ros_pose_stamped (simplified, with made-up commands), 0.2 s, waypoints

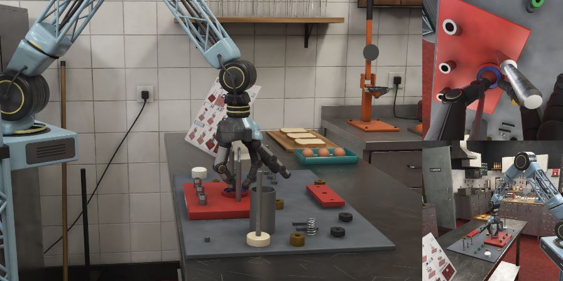R 444 -487 71, 1 -1 -100, 95 -30 1, 14, tips 0 -17 176, 30 127 155, 0 21 179, -30 127 155. Base. Camera -505 -1506 465, 63 75 -20, 77 -64 0
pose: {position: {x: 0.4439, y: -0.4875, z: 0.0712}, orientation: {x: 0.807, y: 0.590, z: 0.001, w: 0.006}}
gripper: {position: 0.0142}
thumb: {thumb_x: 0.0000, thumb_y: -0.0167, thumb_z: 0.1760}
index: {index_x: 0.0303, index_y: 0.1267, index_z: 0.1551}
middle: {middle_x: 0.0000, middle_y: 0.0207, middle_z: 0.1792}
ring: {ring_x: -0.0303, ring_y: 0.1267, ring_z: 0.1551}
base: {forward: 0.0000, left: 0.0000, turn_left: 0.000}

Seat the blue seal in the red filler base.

pose: {position: {x: 0.4402, y: -0.4851, z: 0.0683}, orientation: {x: 0.807, y: 0.591, z: 0.000, w: 0.001}}
gripper: {position: 0.0000}
thumb: {thumb_x: 0.0000, thumb_y: -0.0171, thumb_z: 0.1766}
index: {index_x: 0.0303, index_y: 0.1268, index_z: 0.1554}
middle: {middle_x: 0.0000, middle_y: 0.0027, middle_z: 0.1722}
ring: {ring_x: -0.0303, ring_y: 0.1267, ring_z: 0.1554}
base: {forward: -0.0001, left: 0.0000, turn_left: 0.000}
